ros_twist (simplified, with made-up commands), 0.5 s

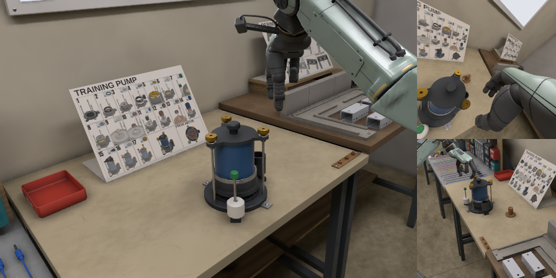R 649 -25 281, 1 0 -100, 76 -65 1, 60, tips 19 17 149, 31 95 150, 8 96 150, -13 48 79. Base. Camera 101 508 516, 78 -48 -40, -55 -83 -6

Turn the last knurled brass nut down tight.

twist: {linear: {x: -0.049, y: -0.035, z: 0.071}, angular: {x: 0.01, y: 0.00, z: 0.49}}
gripper: {position: 0.061}
thumb: {thumb_x: 0.000, thumb_y: 0.000, thumb_z: 0.000}
index: {index_x: 0.000, index_y: 0.000, index_z: 0.000}
middle: {middle_x: 0.000, middle_y: 0.000, middle_z: 0.000}
ring: {ring_x: 0.000, ring_y: 0.000, ring_z: 0.000}
cmd_vel: {linear: {x: 0.000, y: 0.000}, angular: {z: 0.000}}
